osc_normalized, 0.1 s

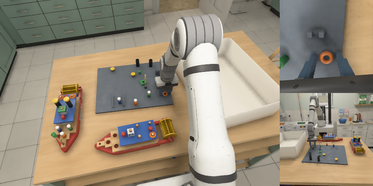R 609 -56 23, 0 0 -100, 1 -100 0, 43. Base. Camera 49 156 796, 60 -8 -79, -18 -98 -5

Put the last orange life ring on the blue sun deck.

[0.000, 0.000, 0.000, 0.000, 0.000, 0.000, 0.69, 0.000, 0.000, 0.000]
